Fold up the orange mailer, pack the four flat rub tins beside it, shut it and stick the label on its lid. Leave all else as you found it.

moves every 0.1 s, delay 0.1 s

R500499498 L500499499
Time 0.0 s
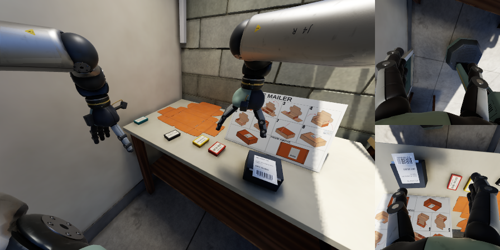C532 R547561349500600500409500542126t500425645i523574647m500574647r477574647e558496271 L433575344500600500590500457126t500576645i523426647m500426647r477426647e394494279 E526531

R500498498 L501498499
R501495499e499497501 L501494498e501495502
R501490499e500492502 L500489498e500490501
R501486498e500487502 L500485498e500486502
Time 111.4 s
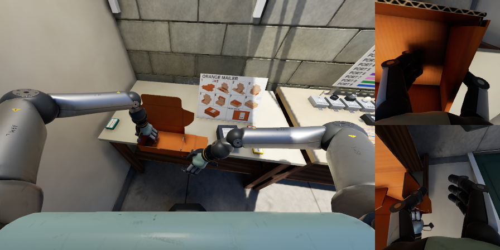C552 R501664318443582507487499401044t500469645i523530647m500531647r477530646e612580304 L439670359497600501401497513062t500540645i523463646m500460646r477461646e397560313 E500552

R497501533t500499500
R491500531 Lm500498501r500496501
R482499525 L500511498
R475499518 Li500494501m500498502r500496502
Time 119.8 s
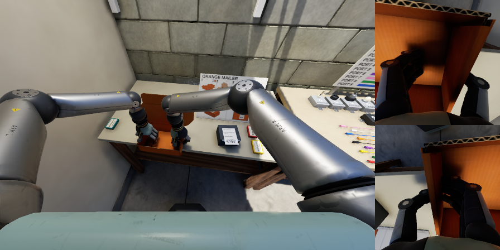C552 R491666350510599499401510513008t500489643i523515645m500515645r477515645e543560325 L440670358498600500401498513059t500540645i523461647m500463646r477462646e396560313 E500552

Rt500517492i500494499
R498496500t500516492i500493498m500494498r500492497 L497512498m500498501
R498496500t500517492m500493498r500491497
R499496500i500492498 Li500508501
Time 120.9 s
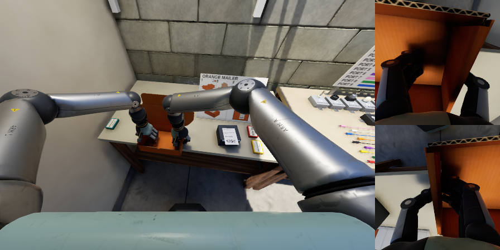C552 R492665350510599499401510513004t500491644i523514646m500514646r477513646e544560325 L440670358498600500401498513059t500540645i523461647m500463647r477462647e396560313 E500552

R502499498511497518500t500513493i500494498m500495498r500492497 L498511498
R503499497513497524500t500511494i500495498r500493497 Lr500494501
R503501496514496527500t500511495m500496499r500494498
R502502496515496527500t500510496e573517485
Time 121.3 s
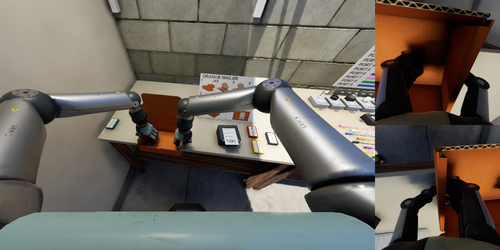C552 R492665350487599512401486509005t500491643i523514646m500514646r477513646e565560326 L440670358498600500401498513061t500540645i523461647m500462647r477462647e396560313 E500552

R501503495514497526500t500509496 Li500510499
R500506496509498517500
R499509497t500508496i500494498
R498513498501499501500 Li500501500m500498501
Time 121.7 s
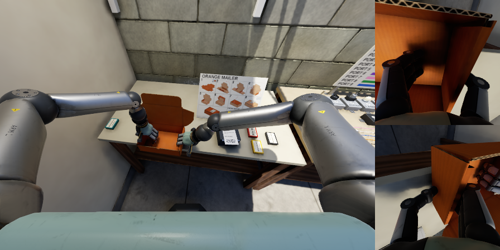C552 R492666350454584528412452500005t500492643i523516646m500515647r477515647e591568319 L439670358497600501401497513061t500540645i523467646m500461646r477462646e396560313 E500552

R498516498 Li500494500
R498518497t500507498r500493497 Li500492500
R498520497 Li500493500m500499501
R498520497 Li500494501m500500501
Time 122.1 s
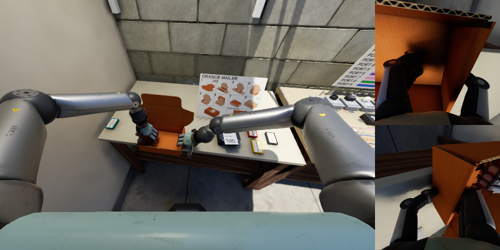C552 R493667351453583530413451499004t500494641i523517646m500516647r477516647e592570319 L439670359497600502401497513062t500540645i523466646m500460646r477461646e396560314 E500552

hold
Li500496501
Lm500500501
Li500495501m500500501
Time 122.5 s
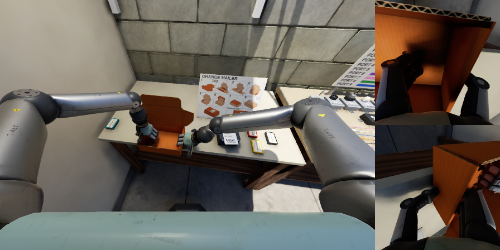C552 R493667351453583530413451500003t500495640i523518646m500516647r477516647e592570319 L439670359497600501401497513062t500540645i523463646m500461646r477461646e396560314 E500552

R498512496 L497506505505500501500m500501502
R500503496498499498500 L496499516514501498500
R503499498498498498500e500494501 L498496527521500496500i500496502r500498501
R507500503 L502497530523499496500m500501500r500504499
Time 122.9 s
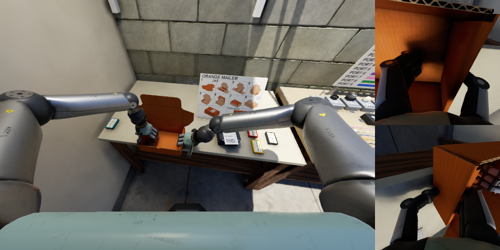C552 R493667350454584528412452500004t500495640i523518646m500517647r477516647e592569319 L439669362500599510401498513062t500540645i523460646m500461648r477457648e392559310 E500552

R516501511500497500500 L511499525518498498500m500501499r500505499
R526501518500495501500 L521501519509496500500i500501501r500505499
R533501525500494501500 L528502518503494501500i500503500m500500499
R537501529500493501500e514492495 L532502518501494501500e534505521
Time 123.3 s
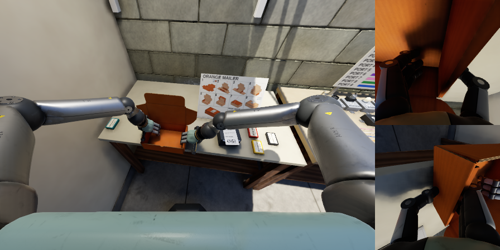C552 R500667354454585526412453497004t500495641i523518647m500517647r477516647e597567317 L444668373504594533401501510060t500540645i523457647m500462647r477460647e391562308 E500552

R535501529500493501500e510492496 L531502517501494501500i500504501e536504521
R531501526500494501500e507496497 L527502516501494501500i500504501
R525501521500496501500 L521502512501495501500
R518501514500497501500 L514502508501497501500i500504500
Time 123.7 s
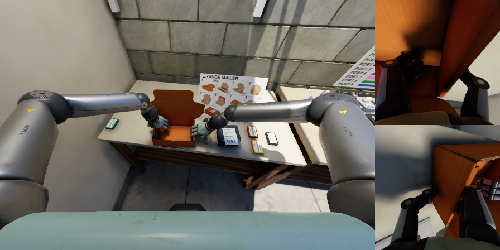C553 R513666366451585521413453489004t500495641i523518647m500517647r477516647e601564315 L457668380501594533400501502060t500540645i523460647m500462647r477462647e404563316 E500552

R511501508 L508503504501498501500i500504500
hold
L499502500i500504500
Li500504500
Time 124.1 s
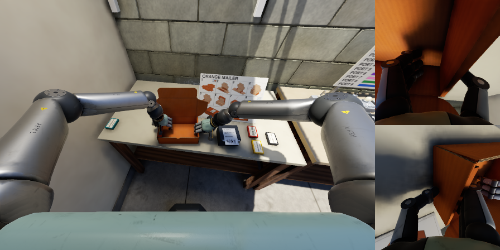C553 R518666371451585520413452487004t500495641i523518647m500517647r477516647e602563315 L461668383500594534400501498060t500540645i523461647m500462647r477462647e408564318 E500552

Rr500493497 Lm500499500r500499500
R501501498t500503499i500496499m500497499r500497499 L498491494t500504500i500501500m500496500r500495500
Rt500499500i500501500m500501500r500500501 L499473486t500507500i500496500m500492500r500490500
R500500497r500501500 L501459481t500510500i500489500m500490500r500489500
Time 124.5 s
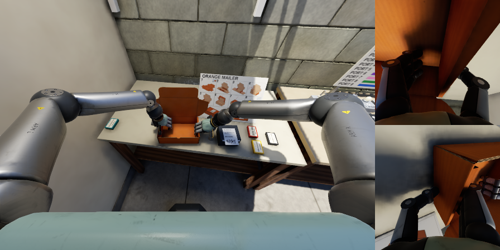C553 R518666371451585520413452487005t500495641i523518647m500517647r477517647e602563314 L461665381500594534400500498063t500541645i523462647m500460647r477460647e407563317 E500552

L500455479
R499499498t500498500i500501500m500501500r500500499e498503501 L490460479497501501500r500497500e484476493
Rt500498500r500501499e495500503 L475469480494503501500e479478487
R499486500t500492501i500506500m500505499r500505499 L460479481491504500500e472485483
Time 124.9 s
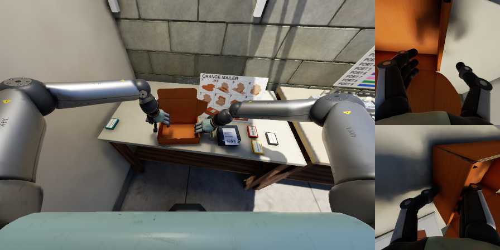C553 R518666371450584520413452487008t500493641i523520647m500519648r477519648e602563314 L458647372499595532400499500080t500549645i523452647m500452647r477451647e400553314 E500552

R498467500t500482503i500510500m500507499r500508499 L449490483488505500500e471491480
R500455500t500478503i500511500m500509499r500511499 L444495484487506501500e476494482
R503452500499500499500t500481503i500511500m500510500r500510500 L443497485487507501500e479496483
R516457503498501497500t500484501i500511500m500511500r500510500 L445498485488507501500e483495485
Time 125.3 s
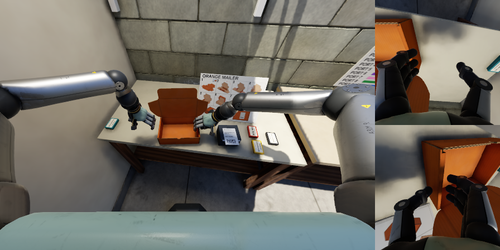C553 R519652371450584520413452486031t500477644i523529647m500526647r477527646e605556313 L436643365500599515400499508081t500550645i523452647m500451647r477451647e387548305 E500552

R536468505496502494500t500487501i500511500m500512500r500510500 L445498485488506501500e489491489
R550476506495503492500t500487500i500512500m500512500r500511500 L460497489491504501500e497490496
R557482507495503491500t500487500i500512500m500512500r500512500 L484498495e503494502
R559485506495503490500t500487500i500512500m500512500r500512500
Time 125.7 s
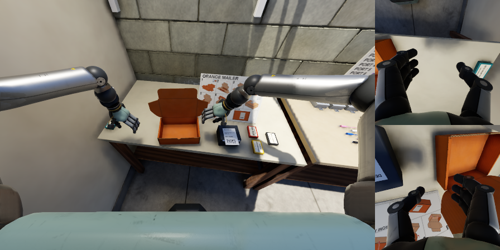C553 R535639373459590517409460492060t500462645i523542647m500540647r477539647e611544309 L416642360500600500401500516081t500550645i523452647m500451647r477451647e381544299 E500552

R559485507494504490500t500489500 L502499499500500500500
R559486506494504490500i500504500m500504500r500504500
R558488505494503489500i500500499
R558493504494504488500i500498500 L500500499
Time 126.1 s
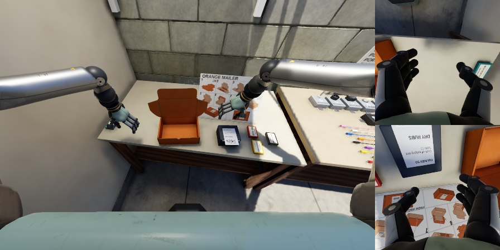C553 R561633376474596511404474500080t500451645i523552647m500549647r477549647e614538306 L415642359500600500401500516081t500550645i523452647m500451647r477451647e381544299 E500552

R559498503494504488500
R558506500494504488500e493507507
R556515497494504488500i500499500e492516510
R549523495495504490500e491515510
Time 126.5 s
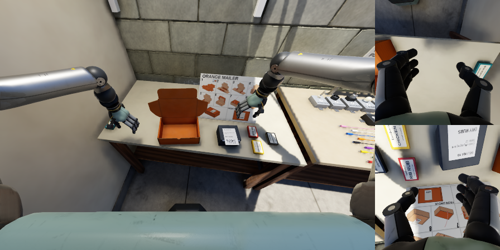C553 R588634378491600503401491508081t500450645i523550647m500549647r477549647e612536306 L416642359500600500401500516081t500550645i523452647m500451647r477451647e381544299 E500552

R541527496496503492500e490515510
R533530496498501494500e495522507
R525531496499500497500e498527505
R516523496
